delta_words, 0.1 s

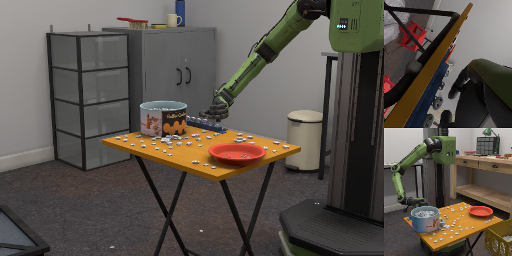R 50 397 1780, -77 7 -64, 64 -2 -77, 11, tips 17 28 107, 18 65 108, 6 43 69, -10 41 61. Base. Camera 444, 0 24 97, 100 -1 0

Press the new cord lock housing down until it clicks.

R up 1 ccw 1 open 1t500499500i500500500m500500505r500500504 B500500500
